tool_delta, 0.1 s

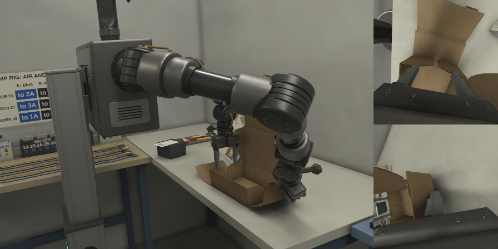R 301 480 1032, 15 75 65, 37 57 -73, 0. L 135 454 1330, 0 100 0, 88 0 47, 78. Base. Camera 540, -1 21 98, 100 7 0

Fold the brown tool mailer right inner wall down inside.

R502466498501500500500 L500496513500500500502 B500500500
